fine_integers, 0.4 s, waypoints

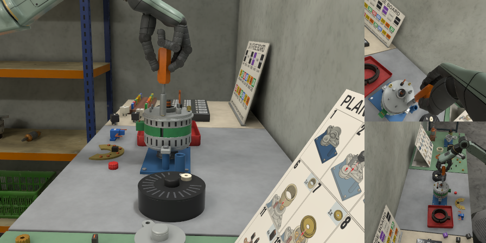R 571 -220 256, 0 1 -100, 94 -34 -1, 19, tips 18 38 148, 31 76 150, 8 75 149, -13 48 72. Base. Camera 237 -950 323, 45 86 -25, 89 -46 2
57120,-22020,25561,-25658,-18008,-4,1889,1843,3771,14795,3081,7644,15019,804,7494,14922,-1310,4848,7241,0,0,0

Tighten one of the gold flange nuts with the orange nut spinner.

57164,-21998,25613,-29788,-9846,20,391,2110,5323,14319,2908,6597,14710,781,6806,14640,-1313,4974,6885,7,0,2
